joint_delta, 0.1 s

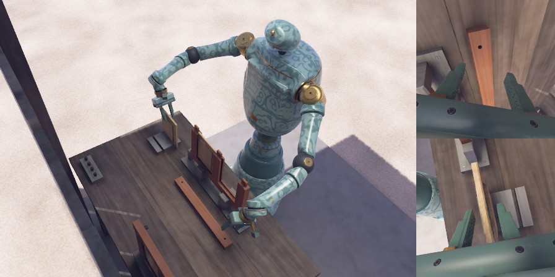R joints 60 45 -54 78 123 -99 -36, 524 -248 1012, 0 50 -87, 100 0 0, 36. L joints 59 43 -50 48 102 -78 -96, 602 424 939, 32 -27 -91, 87 -30 39, 63. Torso joints 418. Base. Camera 1158 961 2388, -40 -53 -75, -83 56 4

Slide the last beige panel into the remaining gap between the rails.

R500499500498500500499464 B500500500
